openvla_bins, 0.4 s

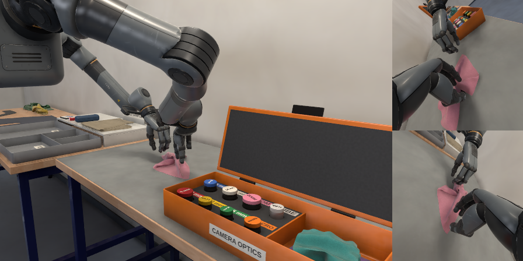R -53 92 1087, 2 97 26, -18 -25 95, 28, tips 17 25 123, 26 69 125, 6 69 124, -13 40 67. L -151 68 1240, 5 98 19, -77 -9 64, 28, tips 17 -25 123, 26 -69 125, 6 -69 124, -13 -40 67. Camera 397, 0 -98 -21

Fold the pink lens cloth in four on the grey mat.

134 141 140 128 106 118 74 128 128 128 128 128 128 128 128 128 128 128 128 134 140 118 130 163 138 72 128 128 128 128 128 128 128 128 128 128 128 128
